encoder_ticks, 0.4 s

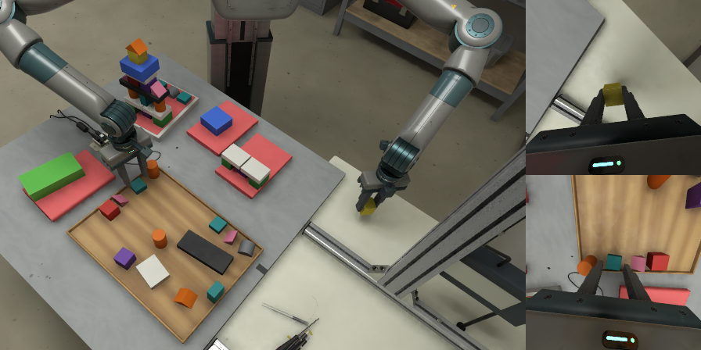R joints 66 69 -104 117 -117 63 22, 428 -408 63, 0 0 -100, 55 -84 0, 48. L joints 86 35 -124 86 -92 53 -130, 632 271 67, 1 0 -100, 5 100 1, 38. Torso joints 816. Base. Camera 1087 -263 1015, -53 21 -82, 21 97 11
2798,2837,869,3377,722,2763,2298,48,3028,2447,635,3025,1006,2655,565,38,816,0,0,2048

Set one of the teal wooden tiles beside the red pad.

2753,2807,862,3327,692,2719,2301,48,3028,2447,635,3025,1006,2655,565,0,816,0,0,2048
